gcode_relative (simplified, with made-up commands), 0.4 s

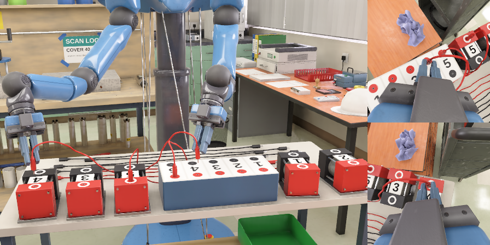R 752 -480 1000, 58 21 -79, 37 -93 2, 13. L 754 -29 1001, 50 -35 -80, -59 -81 -2, 13. Base. Camera 1793 -228 1399, -95 14 -29, 15 99 -1

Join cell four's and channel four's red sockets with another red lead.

T1 G91 G1 X6.2 Y-0.8 Z-16.1 A1.6 B-0.9 C-1.2 S0.0
T2 G91 G1 X6.9 Y-2.8 Z-16.6 A-2.1 B-1.1 C0.8 S0.2
